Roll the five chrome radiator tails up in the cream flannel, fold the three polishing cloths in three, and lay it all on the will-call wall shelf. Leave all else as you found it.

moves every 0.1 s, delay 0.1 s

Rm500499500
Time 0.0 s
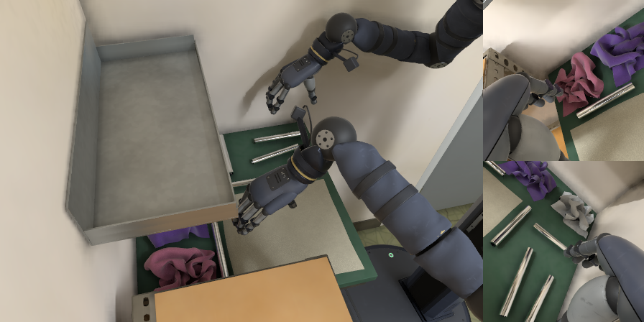C550 R535664436500600500404500472096t515488623i521606624m504606625r487607622l472604602e631640462 L512658349500600500596500528096t515512623i521394624m504394625r487393622l472396602e586621293

R499500499 L502500500
R497501499t500501500i500499500r500499500 L506500500500501500500
R496501499t500503501i500498501l500499501 L509501500500503500500
R495501498t500508502i500496501m500497500r500499500 L511501500500503500500
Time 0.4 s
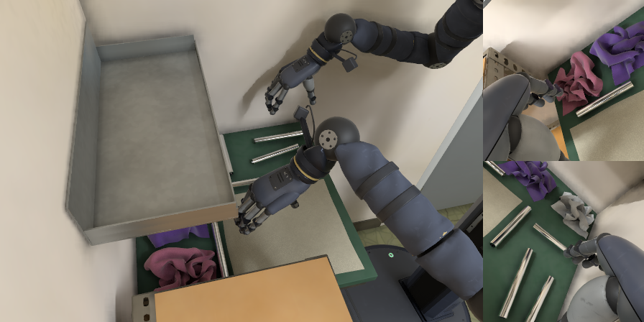C550 R534664436500600500404500472096t515489623i521605624m504606625r487606622l472604602e630640462 L513658349500600500596500527096t515512623i521394624m504394625r487393622l472396602e587622293

R493502497500501500500t500506502 L514501499500503500500
R492503497t500501500m500499500l500501500 L516501499500504500500
R491503497m500499500r500497500l500498501 L518502500500505500500
R489503497r500499500l501500500 L520502500500505500500
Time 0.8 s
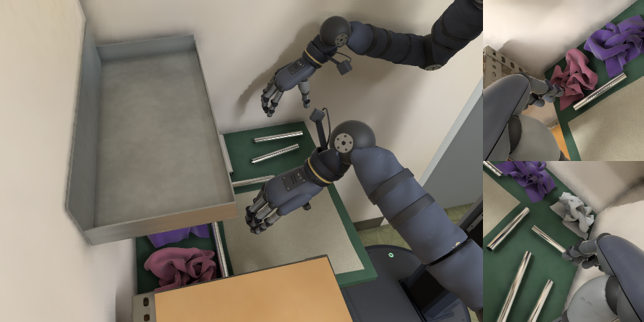C550 R531665434500600500404500472093t515494625i521601625m504603625r487605622l472604603e627641461 L520659349500600500598500521096t515512623i521394624m504394625r487393622l472396602e590624289

R488503496500501500500t500502500i500498500r500496500l500498501 L523502500500506500500
R487503496t500508502i500496501m500498500r500495500l500498501 L525502500500506499500
R487504495500501500500t500502500i500499500m500499500 L527502500500506499500e510503486
R486504495t500508501i500496500m500497500r500495500l500496502 L527502500500507500500
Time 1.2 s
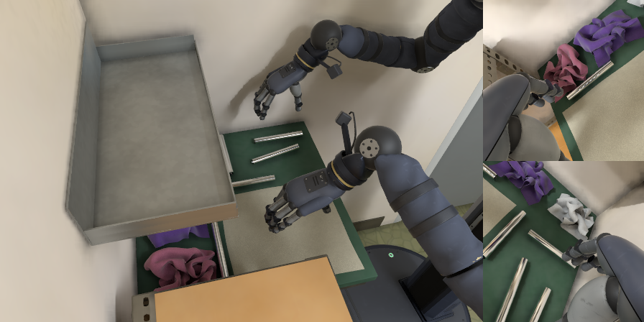C550 R525667433501600500404500473088t515497625i521598626m504602625r488600622l472600605e622642460 L530660349500600500599500513096t515512623i521394624m504394625r487393622l472396602e595627284

R486504495500501501500t500500499i500498499m500496500r500497500l500499500 L527503500500507500500
R486504495t500501499i500497499m500495500r500497500l500498501 L527503500500507499500
R486504495500501500500t500500499i500498500m500495500r500498500 L528502500500507499500
R486504496t500503500i500497500m500499500r500496500l500496502 L528502500500507500500
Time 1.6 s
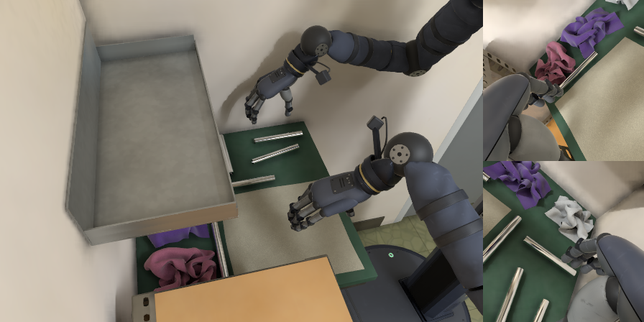C550 R519669430500600500403500475082t515499624i521595625m504597625r488596622l472597606e616643458 L542661349500600500600500502096t515512623i521394624m504394625r487393622l472396602e600629278

R486505496500501500500t500512501i500492501m500496500 L527502500500507500500
R486505495t500503500i500499500m500499500r500495500l500496502 L527502500500507499500e510501488
R486504495500501501500t500510500i500496500m500496500r500497500 L525503497500508499500e511498484
R486504495t500498499i500499499m500496500r500497500l500497501 L522503491500509500500
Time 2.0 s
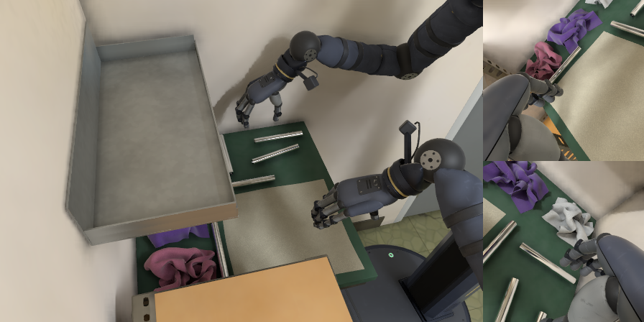C550 R512671429500600500403500476071t515506625i521590626m504594625r488591622l472593608e610644456 L555662349500600500600500491096t515512623i521394624m504394625r487393622l472396602e606630272

R487506496500501500500t500499500i500497500m500495500r500498500 L519504484500510500500
R488507496t500501500m500499500r500497500l500498500 L515505478500511499500
R488508497t500509500i500496500m500499500r500497500 L513505476500511499500
R487509498t500502500i500497500m500496500r500497500l500500499 L513504476500512500500
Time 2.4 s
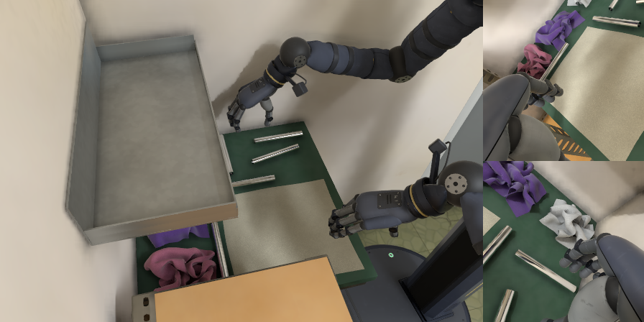C550 R507674427500600500403500477066t515508625i521588625m504590625r488588622l473587610e605645453 L562664341500600500597500475096t515512623i521394624m504394625r487393622l472396602e613627261

R488510498t499500500i500497500m500495500r500497500l499501499 L513504476500512500500
R488509498t500498500i500498500m500495500r500497500l499501499 L513504476501512500500
R488509498i500499500m499500500r500497500l499500499 L513504476501512500500
R488509498t500507500i500496500m500499500r500497500l499499499 L513504476500511500500e520476475
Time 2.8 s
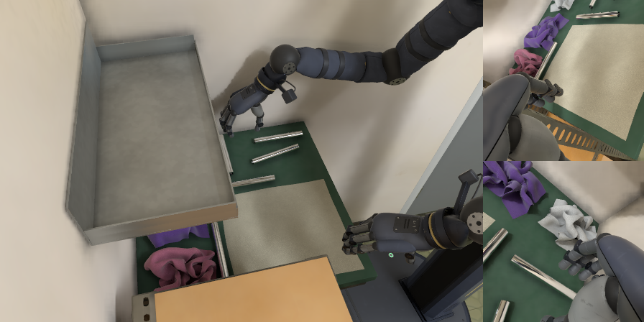C550 R501678426500600500403500477059t515510625i521584625m504585625r488584622l473583611e601645451 L568666331500600500591500457096t515512623i521394624m504394625r487393622l472396602e624620248

R488509498t500503500i500497500m500496500l499504498 L513505477500511499500
R488509499t500507499i500495500m500497500r500497500l499501498 L513504477500511499500
R489508499t501514498i500491499m500494499l499501498 L512503478500510500500
R490508498t500501500i500499500m500499500r500497500l500501498 L511504480500510500500
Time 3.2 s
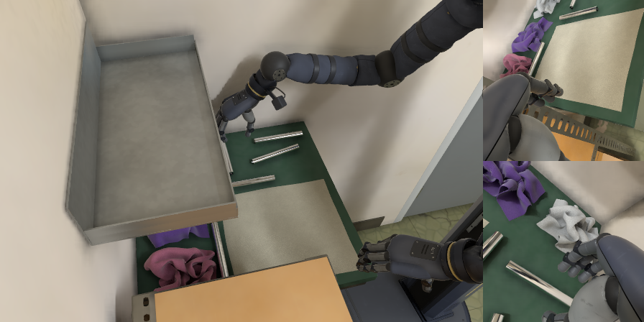C550 R495682425500600500403500477050t515516624i521579625m504582625r488581622l473582611e596645449 L574667320500600500582500443096t515512623i521394624m504394625r487393622l472396602e633609238

R491507498t500504500i500497500m500497500l500499499 L510504482500509500500
R492506499t499494501i500502501m500497501r500498500 L508503484500508500500
R493505499m500497500 L508503486500507499500
R494505499m500498500r500499500l500498500 L507502488500506500500
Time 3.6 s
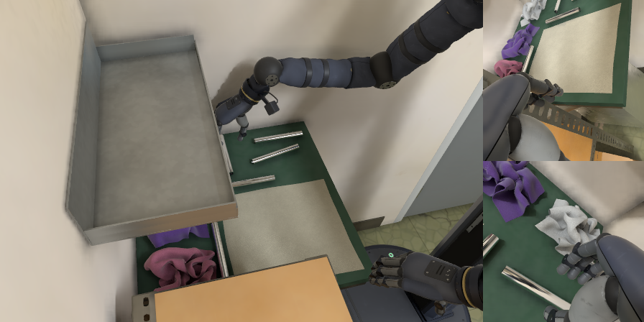C550 R492685425500600500403500477043t515519624i521577626m504578625r488578622l473581609e593644447 L578669312500600500573500432096t515512623i521394624m504394625r487393622l472396602e640601233

R495504500t500499500l500499500 L505502490500504500500
R496502500i500499500 L504501492500503500500
R498502499 L503500495
L501500498500501500500
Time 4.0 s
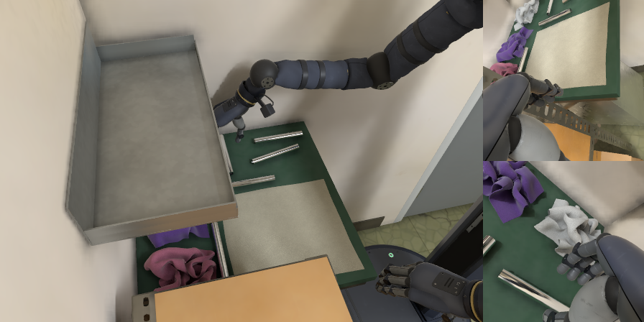C550 R489687424500600500403500477045t515517625i521577626m504577625r488578622l473579609e591644446 L580670308500600500569500428096t515512623i521394624m504394625r487393622l472396602e644597231

R500500500
hold
Rm500499500r500499500l500499500
R500502501
R500506501t500501500i500498500
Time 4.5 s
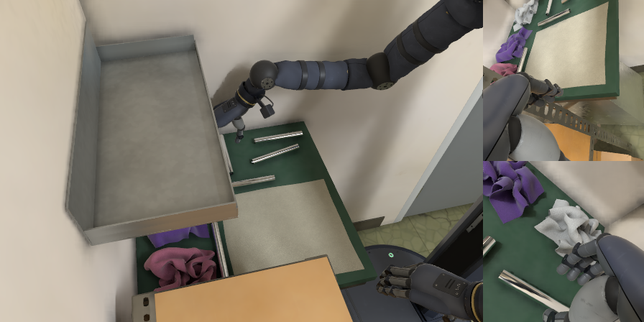C550 R489687424500600500403500477044t515517625i521577626m504577625r488577622l473579609e590644445 L580670308500600500569500427096t515512623i521394624m504394625r487393622l472396602e644596231

R500511500t500503500i500497500r500498500l500498500
R499514500t501508499i500495499m500498500r500497500l500497500
R499515501t500503500i500497500m500499500
R499515501t500508499i500494499m500497500r500497500l500498500
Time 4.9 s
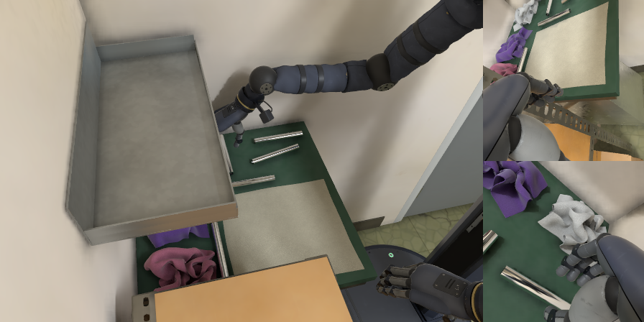C550 R489692425500600500403500477037t515522624i521573625m504575625r488575622l473577609e591645445 L580670308500600500569500427096t515512623i521394624m504394625r487393622l472396602e644596231

R500513500t500499500i500499500m500499500
R499510500i500501500m500498500
R500507500
hold
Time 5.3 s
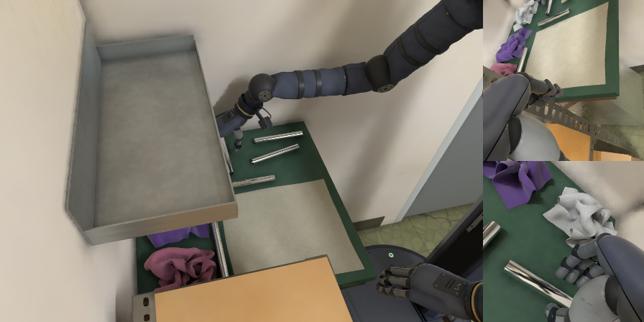C550 R489698425500600500403500477035t515523624i521571625m504573625r488573622l472575609e590645444 L580670308500600500569500427096t515512623i521394624m504394625r487393622l472396602e644596231

hold
hold
R500501500
R500502500
R500502499
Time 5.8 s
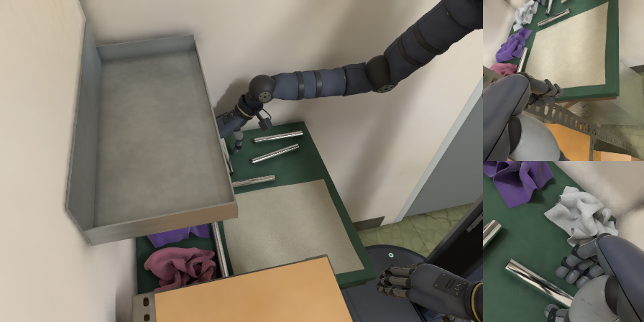C550 R489698425500600500403500477036t515522624i521572625m504573625r488573622l472575609e590645443 L580670308500600500569500427096t515512623i521394624m504394625r487393622l472396602e644596231

R500502499
R500502500
R500502500
R500502500
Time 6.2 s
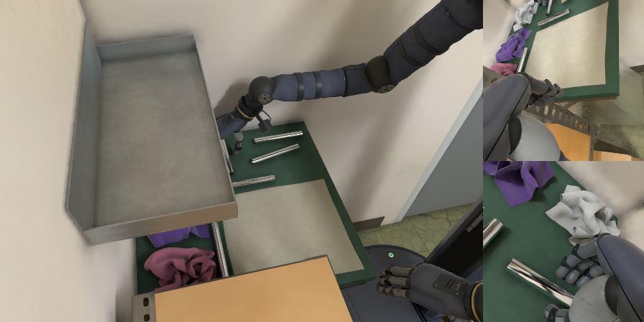C550 R489699424500600500403500477036t515522624i521572625m504573625r488573622l472575609e590645443 L580670308500600500569500427096t515512623i521394624m504394625r487393622l472396602e644596231

R500502500
R500502500
R500502500
R500502500
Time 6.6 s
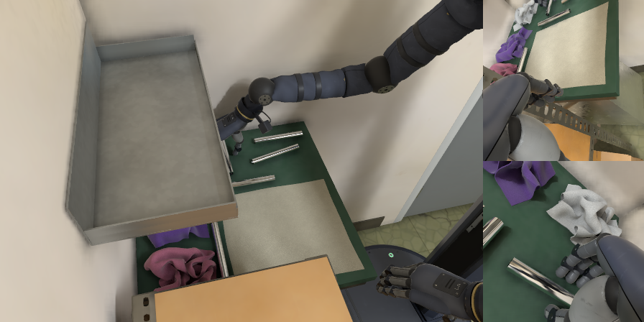C550 R489700424500600500403500477036t515522624i521572625m504573625r488573622l472575609e590645443 L580670308500600500569500427096t515512623i521394624m504394625r487393622l472396602e644596231

R500502500
R500502500
R500502500
R500502500
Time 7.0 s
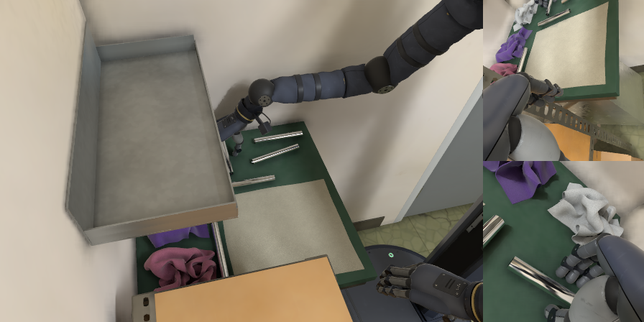C550 R489701424500600500403500477036t515522624i521572625m504573625r488573622l472575609e590645443 L580670308500600500569500427096t515512623i521394624m504394625r487393622l472396602e644596231

R500502500
R500502500
R501503501
R501504501
R501504501501500500500
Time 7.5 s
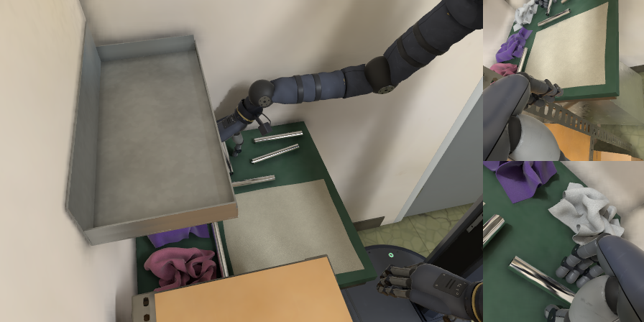C550 R489702424500600500403500477035t515522624i521572625m504573625r488573622l472575609e590645442 L580670308500600500569500427096t515512623i521394624m504394625r487393622l472396602e644596231

R500500500500500500500
Rt499499501
Ri501501500
hold
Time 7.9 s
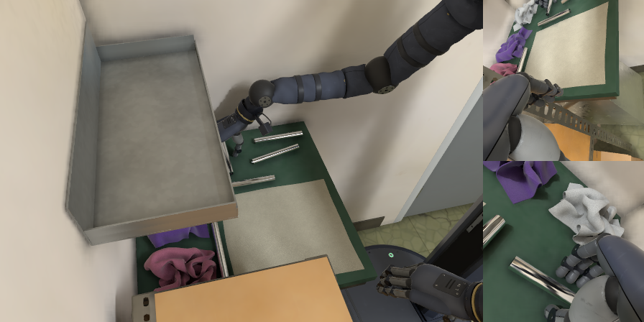C550 R489702424500600500403499477036t515521624i521572625m504573625r488573622l472575609e590645442 L580670308500600500569500427096t515512623i521394624m504394625r487393622l472396602e644596231

hold
R500501501i500499500
R500501501t500503500i499497500m500497500r500496500l500497500
R501501501501500500500t500504499i499499500m500499500l500496500
R501500501t500509498i500497499m500498499r500495500l500494500
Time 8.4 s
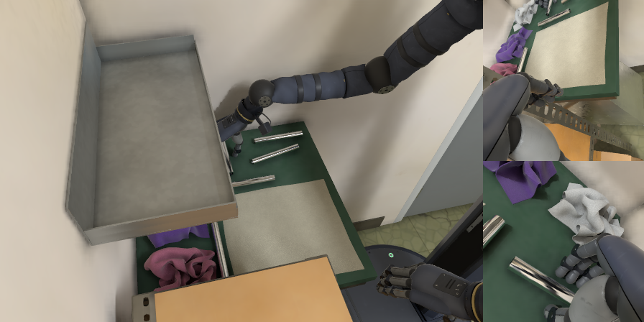C550 R489702424500600500403500477034t516522625i521571625m504571625r488571622l472574609e590645443 L580670308500600500569500427096t515512623i521394624m504394625r487393622l472396602e644596231

Rt500514497i500494499m500497499r500496500l500495500
Rt501513497i500493499l500497500
Rt501509498m500497500
Rt499492502i500498501m500497501r500499500l500498500
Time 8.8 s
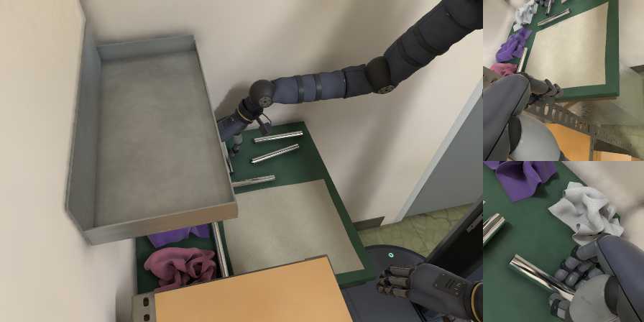C550 R489702425500600501403500477016t516535622i521565624m504568624r488566622l472568609e590645443 L580670308500600500569500427096t515512623i521394624m504394625r487393622l472396602e644596231

Ri500503501m500497501
Rt499494502i500502501m500501501r499497500l500497500
Rt500506499i500498499m500500499r499499500l501500500
Rt500502500i500497500m500497500r500498500l500497500
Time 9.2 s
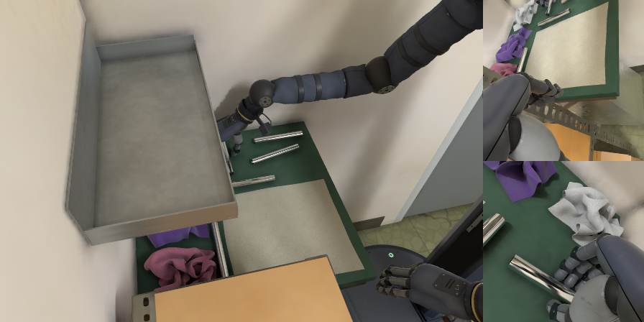C550 R489702425500600501403500477024t515528624i521567626m504567625r487564622l472566609e590645443 L580670308500600500569500427096t515512623i521394624m504394625r487393622l472396602e644596231

Rt500504500i500495500m500495500r500497500l500497500
hold
Rt500499500i500499500m500501500
Rt500504499i500498499m500500499l500498500
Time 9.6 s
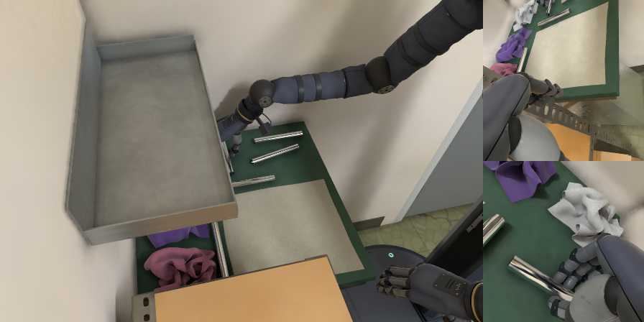C550 R489702425500600501403500477016t515532624i521563626m504563625r487562622l472563609e590645443 L580670308500600500569500427096t515512623i521394624m504394625r487393622l472396602e644596231

Rt501509497i500496498m500499499r500498499
Rt501512496i500494498m500497499r501497499
hold
Ri500493498m500497499l500499500
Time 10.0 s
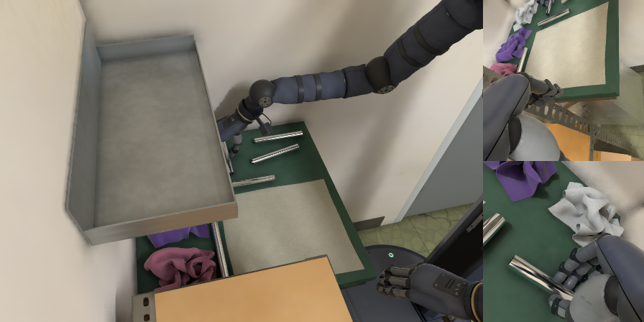C550 R489702425500600501403500477013t515534623i521562625m504563625r487562622l472561609e590645443 L580670308500600500569500427096t515512623i521394624m504394625r487393622l472396602e644596231

Rr500497499
hold
hold
R500496500
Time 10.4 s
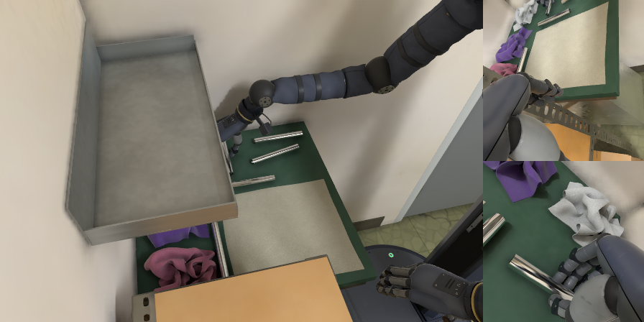C550 R489702425500600501403500477013t516534623i521562625m504562624r487561622l472560609e590645443 L580670308500600500569500427096t515512623i521394624m504394625r487393622l472396602e644596231

R500493500
R500490500
R501488499
R501484498
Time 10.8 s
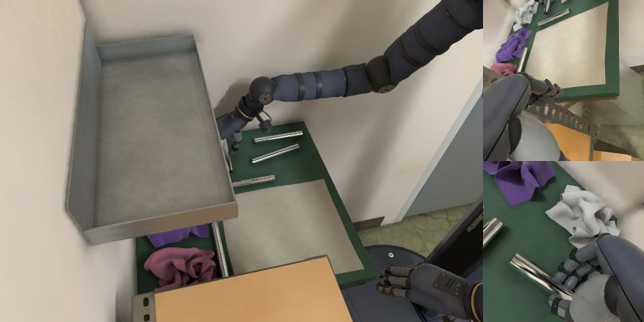C550 R489699425500600501403500477013t516534623i521562625m504562624r487561621l472560609e591645443 L580670308500600500569500427096t515512623i521394624m504394625r487393622l472396602e644596231

R502483498
R502483496
R503484494499500499500
R506487490
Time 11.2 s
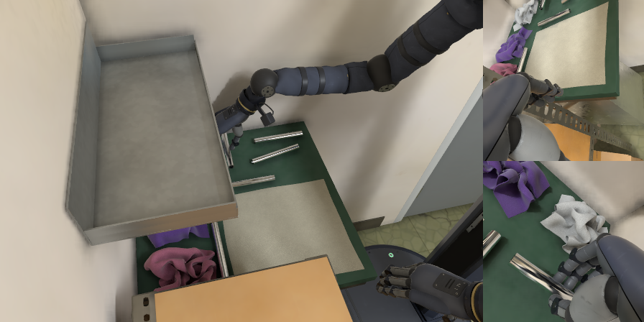C550 R490691423500600500403500477013t516534623i521562625m504562624r487561621l472560609e591645444 L580670308500600500569500427096t515512623i521394624m504394625r487393622l472396602e644596231

R509491485
R512496480
R514498477
R514499476
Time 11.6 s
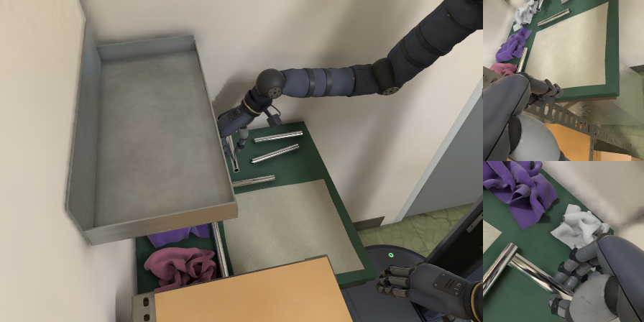C550 R494688416500600500403500477013t516534623i521562625m504562624r487561621l472560609e593646443 L580670308500600500569500427096t515512623i521394624m504394625r487393622l472396602e644596231

R513499477
R514500477
R514500477
R514499477
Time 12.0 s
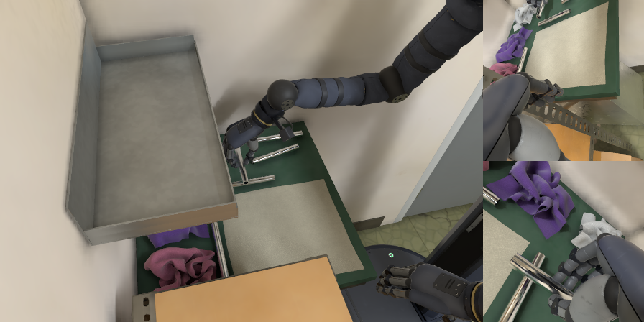C550 R500688405500600500403500477013t516534623i521562625m504562624r487561621l472560609e598649438 L580670308500600500569500427096t515512623i521394624m504394625r487393622l472396602e644596231

R514500477
R514500476
R514499476
R514499477e507503492
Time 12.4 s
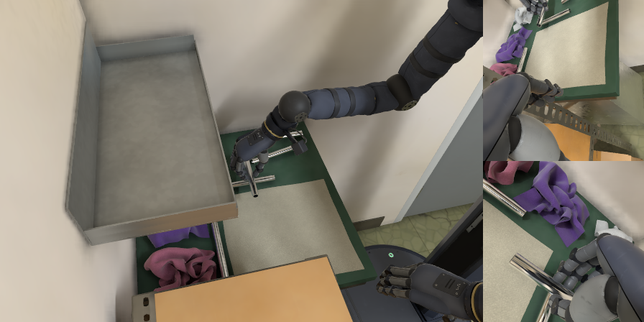C550 R506688395500600500403500477013t516534623i521562625m504562624r487561621l472560609e602651433 L580670308500600500569500427096t515512623i521394624m504394625r487393622l472396602e644596231

R514500477t499510497m500497499e504501500
R514500477e501499503
R514499477e500499503
R514499477e502501497
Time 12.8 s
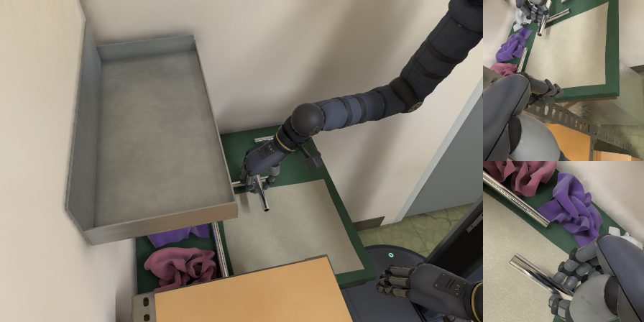C550 R512688385500600500403500477013t515534623i521562625m504562624r487561621l472560609e604652431 L580670308500600500569500427096t515512623i521394624m504394625r487393622l472396602e644596231

R514500477e501501496
R514500476e499500498
R513499477e499501495
R513499478e499501495
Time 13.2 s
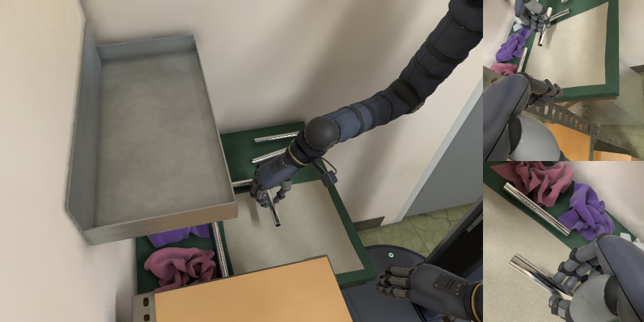C550 R519688374500600500403500477013t515534623i521562625m504562624r487561621l472560609e604652430 L580670308500600500569500427096t515512623i521394624m504394625r487393622l472396602e644596231

R513501479e496499499
R511504482e493498502
R509507486e493498503
R507509489e497500500
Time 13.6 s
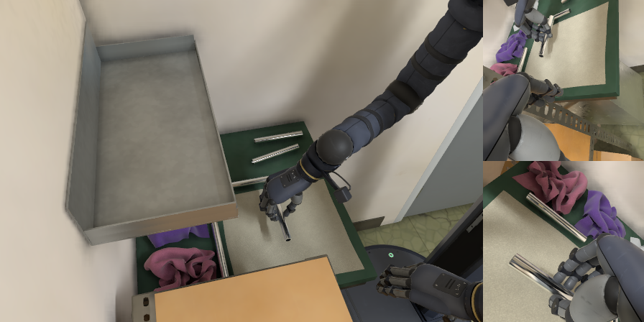C550 R524690365500600500403500477013t515534623i521562625m504562624r487561621l472560609e603652429 L580670308500600500569500427096t515512623i521394624m504394625r487393622l472396602e644596231

R505511492e501501497
R504511494e503501496
R504510495e503501497
R503508497
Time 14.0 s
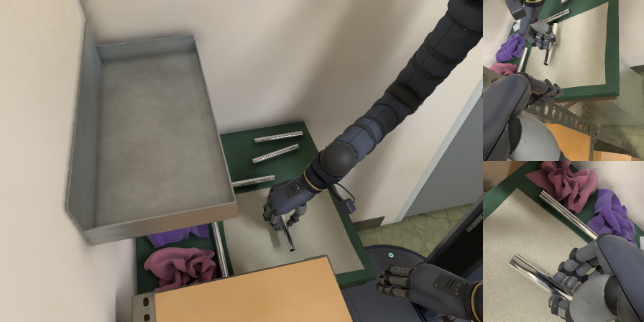C550 R526694362501600500403500477013t515534623i521562625m504562624r487561621l472560609e603652429 L580670308500600500569500427096t515512623i521394624m504394625r487393622l472396602e644596231

R502507498
R501504499
hold
hold
